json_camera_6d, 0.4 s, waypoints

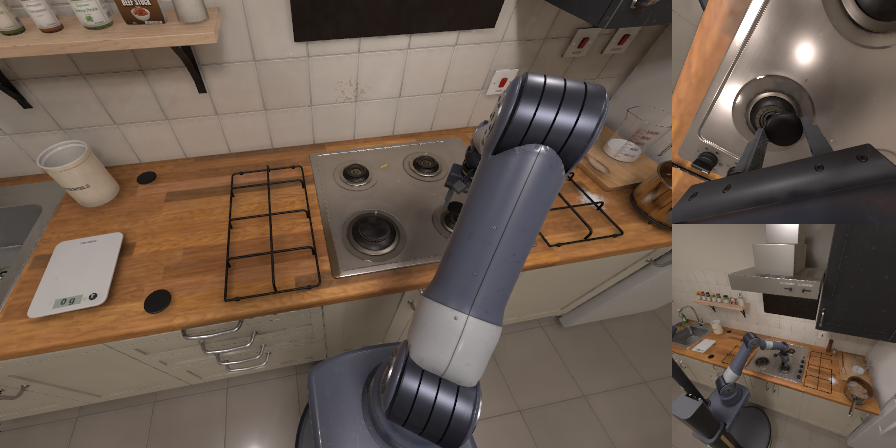R 342 -49 814, 1 61 79, -89 -36 28, 50. Base. Head -10 52. Camera 675, 0 -62 -79
{"arm": {"position": [0.342, -0.049, 0.814], "rotation": [-0.454, 0.707, -0.542, -0.891, -0.357, 0.281], "gripper": 0.050}, "base": [0.000, 0.000, 0.000], "head": [-0.173, 0.906]}

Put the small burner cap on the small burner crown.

{"arm": {"position": [0.360, -0.028, 0.827], "rotation": [-0.455, 0.708, -0.541, -0.891, -0.352, 0.288], "gripper": 0.041}, "base": [0.000, 0.000, 0.000], "head": [-0.173, 0.906]}
